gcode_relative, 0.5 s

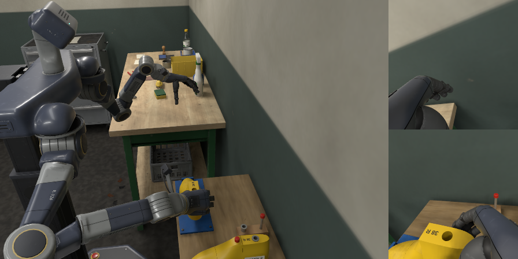R 442 -196 122, -1 73 -69, 100 2 1, 44, tips 15 16 124, 20 74 125, 4 76 125, -12 76 121, -27 71 109. L 472 343 248, 33 -13 -93, -87 -43 -25, 96, tips 15 12 123, 21 -106 124, 4 -106 125, -13 -107 122, -28 -104 102. Base. Camera 365 -938 823, 9 86 -51, 99 -12 -2

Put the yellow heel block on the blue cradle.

T1 G91 G1 X1.7 Y6.2 Z-4.1 A-1.0 B-0.6 C0.3 S29.6
